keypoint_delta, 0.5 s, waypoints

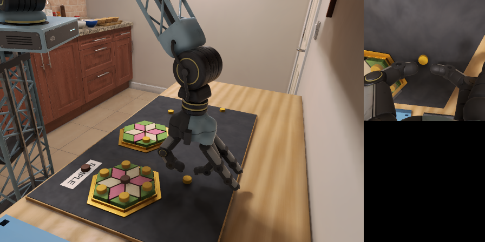R 42 429 551, 0 100 0, 97 0 -24, 23, tips 0 -24 158, 30 124 157, 0 22 160, -30 120 161. Camera 478, 2 46 89, 100 -5 0

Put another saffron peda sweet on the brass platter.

R499511501496500501505500499t500500500i500501499m500500500r500505496
